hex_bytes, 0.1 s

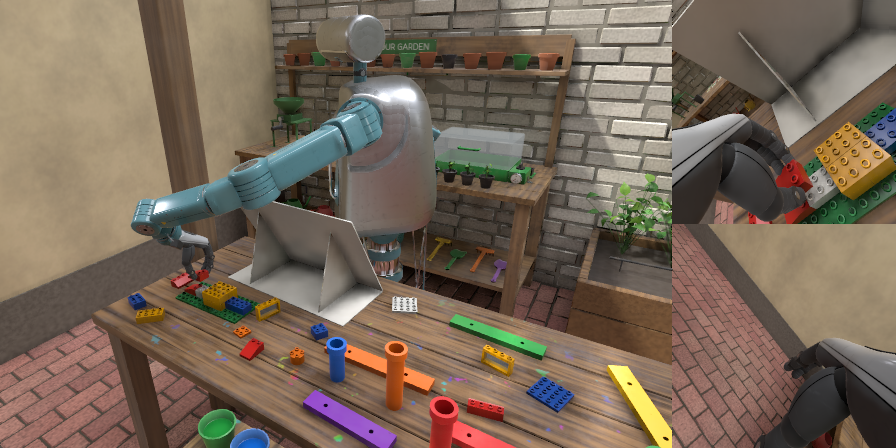R 89 438 1892, 0 100 0, -94 0 34, 96, tips 15 -12 123, 21 106 124, 4 106 125. L -378 573 1020, 1 100 0, -50 1 -86, 25, tips 15 -27 124, 23 -67 125, 6 -67 125. Base. Camera 654, -1 40 92, 100 2 0

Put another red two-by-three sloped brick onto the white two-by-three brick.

8008008008008008000008008008008008008008008008007FA8028417FF805817E3F800800800800800800800800800800800800
